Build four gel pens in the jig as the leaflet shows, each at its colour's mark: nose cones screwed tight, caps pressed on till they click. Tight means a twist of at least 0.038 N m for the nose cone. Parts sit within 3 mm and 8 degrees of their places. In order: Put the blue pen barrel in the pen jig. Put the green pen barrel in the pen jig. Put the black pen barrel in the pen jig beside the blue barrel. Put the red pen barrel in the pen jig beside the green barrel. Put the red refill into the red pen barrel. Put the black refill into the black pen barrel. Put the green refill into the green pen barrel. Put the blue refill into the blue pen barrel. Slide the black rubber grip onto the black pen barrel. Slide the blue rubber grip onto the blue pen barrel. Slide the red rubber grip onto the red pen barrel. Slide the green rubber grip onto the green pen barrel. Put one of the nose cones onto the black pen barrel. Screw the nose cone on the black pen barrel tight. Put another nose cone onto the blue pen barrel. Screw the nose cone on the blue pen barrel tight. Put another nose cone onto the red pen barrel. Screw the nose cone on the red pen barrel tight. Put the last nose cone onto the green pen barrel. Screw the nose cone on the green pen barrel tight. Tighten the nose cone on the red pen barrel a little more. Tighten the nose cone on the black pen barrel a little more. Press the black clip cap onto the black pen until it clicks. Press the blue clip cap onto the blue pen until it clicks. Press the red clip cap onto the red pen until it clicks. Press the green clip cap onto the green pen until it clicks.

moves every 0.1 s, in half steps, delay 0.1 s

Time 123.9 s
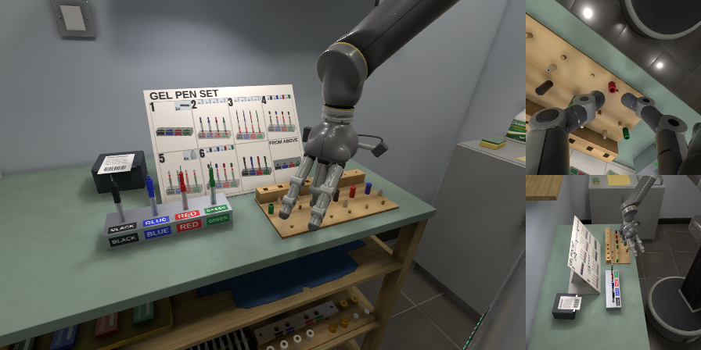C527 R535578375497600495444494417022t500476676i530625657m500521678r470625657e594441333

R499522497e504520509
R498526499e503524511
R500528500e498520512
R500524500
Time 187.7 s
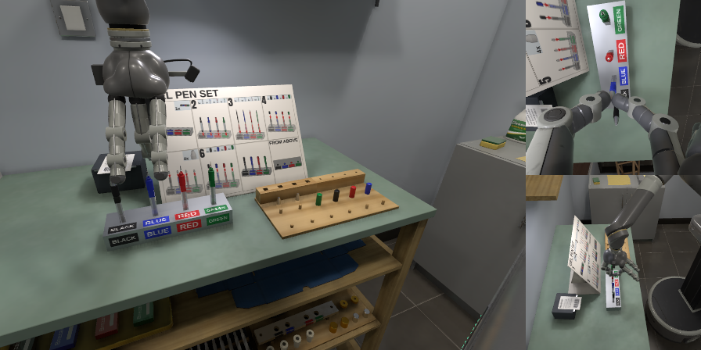C527 R445548368500600503522503403000t500484676i530625657m500508676r470625657e520426325

R490512497
hold
hold
R500498500500498500500
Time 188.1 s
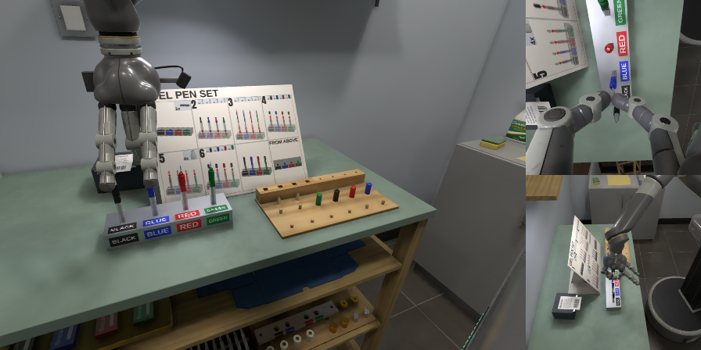C527 R443550368499600504522504402000t500484676i530625657m500508676r470625657e517428326

hold
hold
R501506498
R501512498497500501500
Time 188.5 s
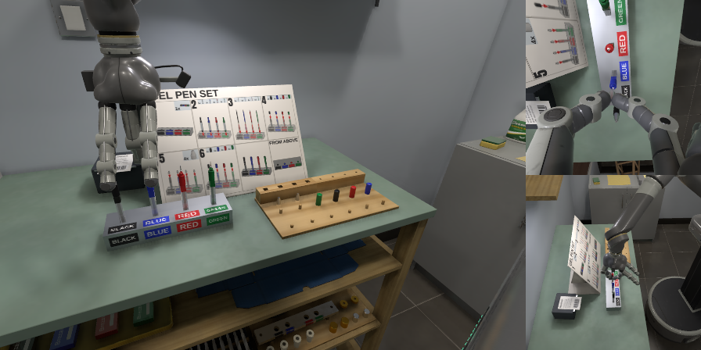C527 R443550368499600504523504403000t500484676i530625657m500508676r470625657e517428326

R500516500
R500518500
R500516500
R500512500
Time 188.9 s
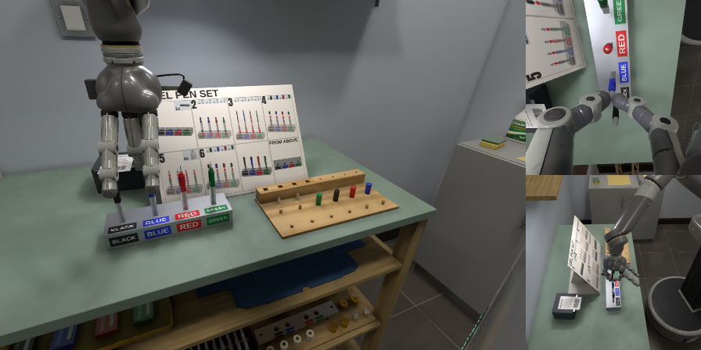C527 R443553368499600502523502403000t500484676i530625657m500508676r470625657e517430327

R502510501
R502508501
R501508498
R500506500
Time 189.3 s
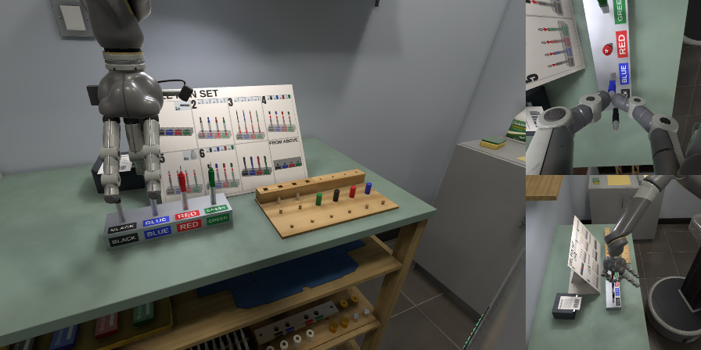C527 R443556368499600502523502403000t500484676i530625657m500508676r470625657e516431328

R500504500
hold
hold
R498500499500528500500
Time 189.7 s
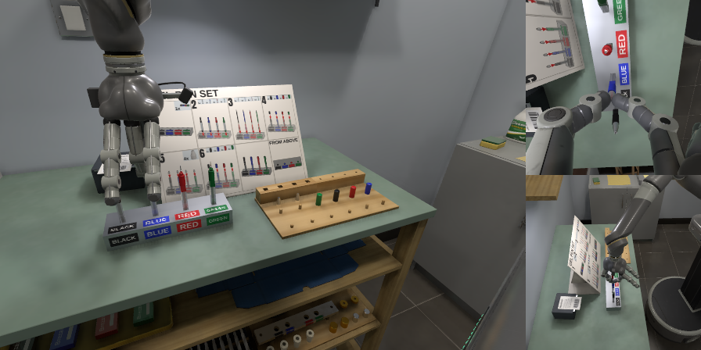C527 R443557368499600502523503403000t500484676i530625657m500508676r470625657e516432328

R498500499500558500500
R497500501500580500500
R497500501500596500500
R497500501501602498500
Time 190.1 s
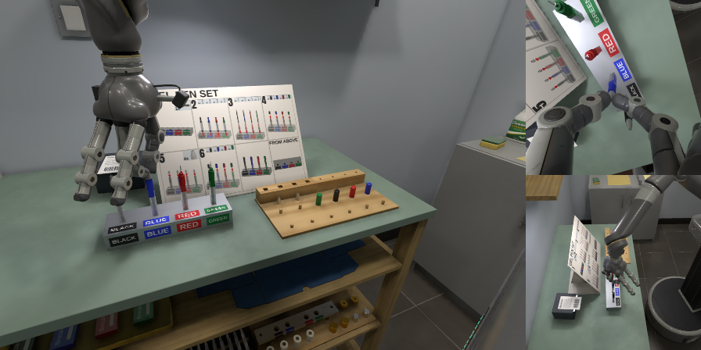C527 R443557368500600502474502403000t500484676i530625657m500508676r470625657e513431326

R498500499501604498500
R499500502500604500500
R501500503500604500500
R501502503500604500500
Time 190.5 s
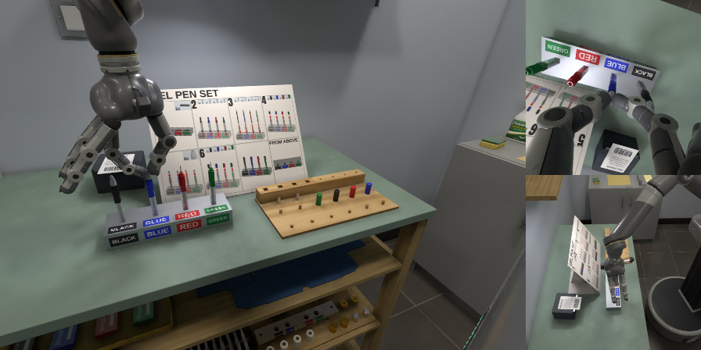C527 R442557368502600501412503452000t500484676i530625657m500508676r470625657e507430321

R499502502500604500500
R499500502500604500500
R501500503500604500500
R502502501500604500500
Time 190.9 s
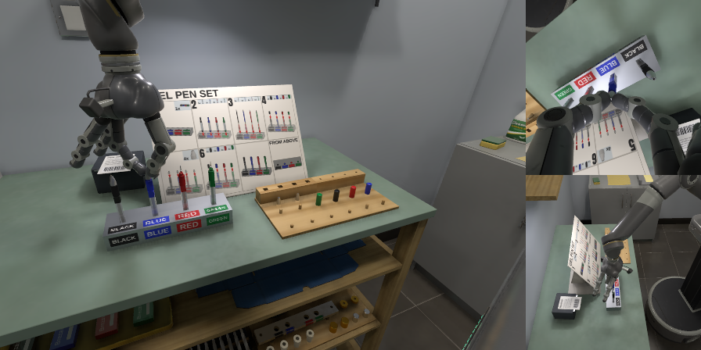C527 R442557368503600499402503521000t500484676i530625657m500508676r470625657e501430317

R502502501500604500500
R502500501500604500500
R504500502500604500500
R504502500500602500500
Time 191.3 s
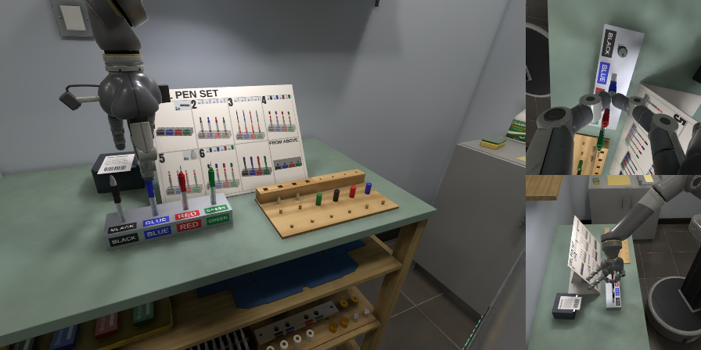C527 R443557369502600497457503590000t500484676i530625657m500508676r470625657e497431312

R503502499500604500500
R503500499500604500500
R503502499500604500500
R501502498501604498500
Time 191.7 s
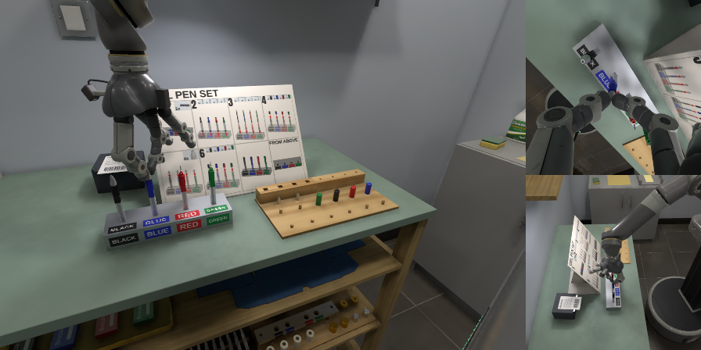C527 R443557369499600497536503593000t500484676i530625657m500508676r470625657e493430307

R501500498501604498500
R501502498502604501500
R501502498502604501500
R502500496500604500500
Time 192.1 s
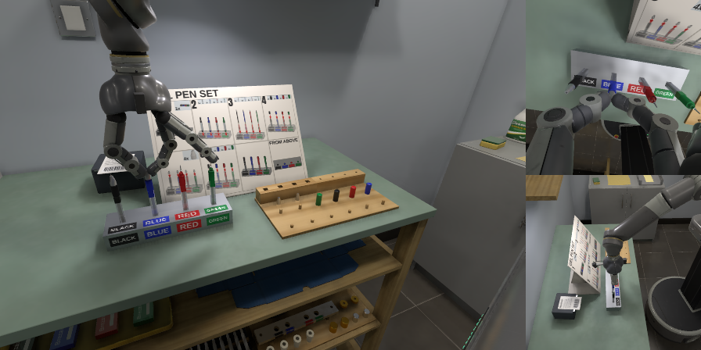C527 R443557369497600499592503538000t500484676i530625657m500508675r470625657e487431301

R500502496500604500500
R499502497501604498500
R499502497501602498500
R498502499500604500500
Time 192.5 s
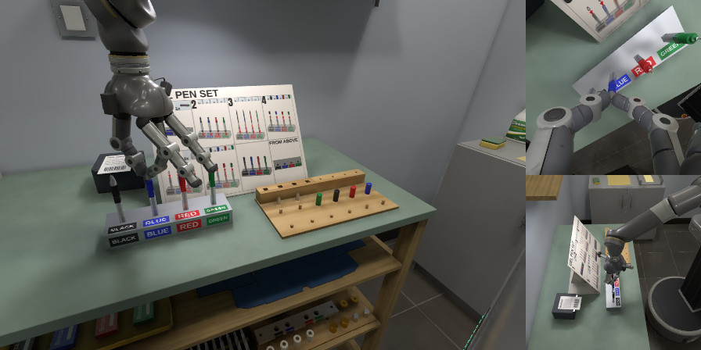C527 R444557368497600501591503459000t500484676i530625657m500508675r470625657e481434293

R498502499500602500500
R498502499500586500500
R498502499500564500500
R500502500500534500500
